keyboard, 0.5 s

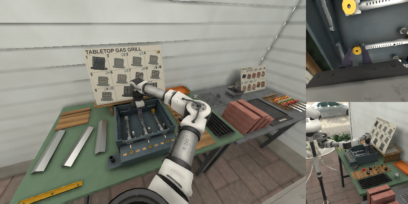R -94 508 532, 1 100 0, 37 0 -93, 26. Base. Head -19 38. Camera 1443, 0 62 79, 100 0 0

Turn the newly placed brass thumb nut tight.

> w1 e41 x26
